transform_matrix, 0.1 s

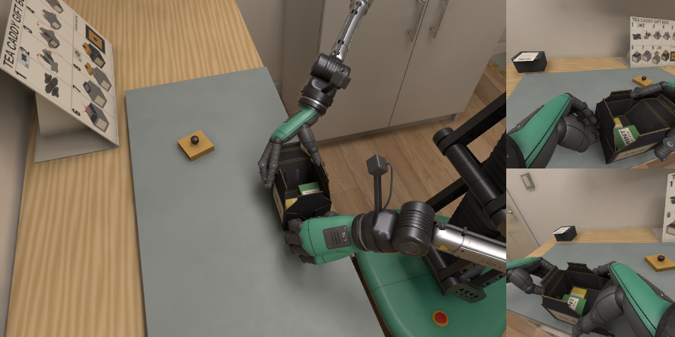R 512 -33 78, 3 71 -71, 100 -3 1, 96, tips 14 -9 124, 21 105 124, 4 99 126, -12 99 122, -28 105 102. L 526 65 61, 3 -63 -77, -100 -5 1, 12, tips 15 -32 124, 22 -57 124, 4 -62 125, -12 -62 122, -27 -65 110. Base. Camera 712 455 742, -14 -62 -77, -97 25 -2
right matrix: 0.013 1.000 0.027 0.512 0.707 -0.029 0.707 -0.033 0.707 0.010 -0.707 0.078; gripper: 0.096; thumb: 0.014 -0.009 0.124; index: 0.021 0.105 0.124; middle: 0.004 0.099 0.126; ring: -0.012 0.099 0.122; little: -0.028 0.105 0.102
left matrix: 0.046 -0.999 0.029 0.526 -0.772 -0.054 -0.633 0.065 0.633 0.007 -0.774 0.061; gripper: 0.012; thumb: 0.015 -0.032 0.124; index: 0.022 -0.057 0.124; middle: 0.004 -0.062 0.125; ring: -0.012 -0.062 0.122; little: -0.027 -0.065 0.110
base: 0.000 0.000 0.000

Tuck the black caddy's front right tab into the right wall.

right matrix: 0.019 1.000 0.022 0.512 0.708 -0.029 0.706 -0.032 0.706 0.002 -0.708 0.073; gripper: 0.081; thumb: 0.015 0.006 0.127; index: 0.020 0.096 0.127; middle: 0.005 0.097 0.126; ring: -0.012 0.098 0.123; little: -0.029 0.106 0.102
left matrix: 0.016 -1.000 0.000 0.533 -0.772 -0.013 -0.636 0.076 0.636 0.010 -0.772 0.061; gripper: 0.019; thumb: 0.015 -0.030 0.124; index: 0.022 -0.064 0.124; middle: 0.004 -0.065 0.126; ring: -0.012 -0.065 0.122; little: -0.027 -0.067 0.110
